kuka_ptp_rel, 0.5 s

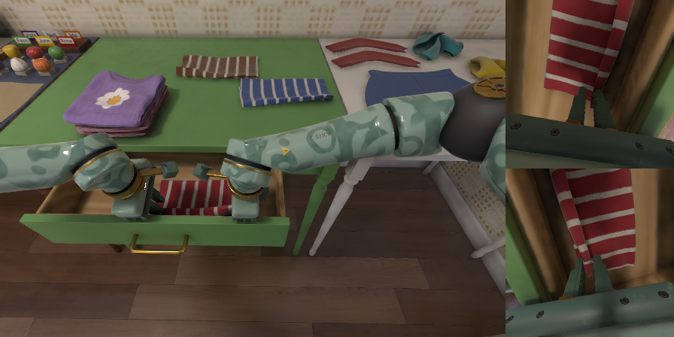R joints 105 9 -110 99 -131 78 -17, 507 23 725, 22 9 -97, 98 0 22, 15. L joints 100 55 -105 118 -136 75 -40, 510 221 725, 23 -9 -97, -97 -2 -23, 13. Torso joints 171. Base. Head 0 50. Camera 223 0 1197, 64 0 -77, 0 -100 0

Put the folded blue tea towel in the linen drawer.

R: PTP_REL {A1 2.95, A2 0.87, A3 2.67, A4 -0.21, A5 6.37, A6 2.43, A7 -4.76}
R: GRIP(20.9)
L: PTP_REL {A1 4.57, A2 0.04, A3 1.02, A4 0.07, A5 6.52, A6 4.55, A7 -4.57}
L: GRIP(19.4)
SET_torso({t1 0.9})
